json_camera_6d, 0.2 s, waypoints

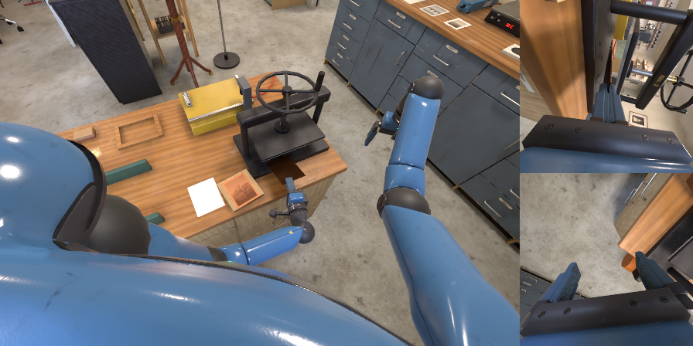R 429 -97 753, 0 51 86, -94 -30 18, 94. L 117 34 866, -12 -72 68, -3 -68 -73, 2. Camera 821, 0 -51 -86
{"right": {"position": [0.429, -0.097, 0.753], "rotation": [-0.346, 0.806, -0.481, -0.938, -0.296, 0.178], "gripper": 0.094}, "left": {"position": [0.117, 0.034, 0.866], "rotation": [-0.993, 0.106, -0.059, -0.029, -0.682, -0.731], "gripper": 0.002}}

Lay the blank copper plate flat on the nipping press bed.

{"right": {"position": [0.429, -0.097, 0.752], "rotation": [-0.346, 0.806, -0.480, -0.938, -0.297, 0.178], "gripper": 0.094}, "left": {"position": [0.160, 0.021, 0.875], "rotation": [-0.995, 0.083, -0.045, -0.024, -0.682, -0.731], "gripper": 0.000}}
